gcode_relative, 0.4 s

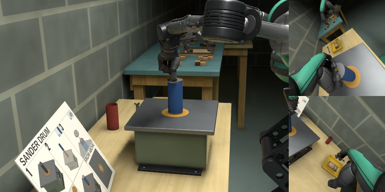R 407 -335 340, 0 -1 -100, 98 18 -1, 76, tips 15 1 125, 24 92 126, 6 92 125, -10 40 66, -22 39 59. L 457 9 287, -1 1 -100, -21 98 1, 12, tips 17 -28 107, 18 -66 108, 6 -43 74, -10 -40 66, -21 -39 60. Base. Camera 237 1272 633, 24 -92 -30, -97 -24 -4

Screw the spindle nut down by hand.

T1 G91 G1 X0.0 Y0.0 Z0.0 A0.0 B0.0 C0.0 S75.8
T2 G91 G1 X-1.0 Y2.4 Z-0.1 A0.1 B0.1 C32.7 S12.0
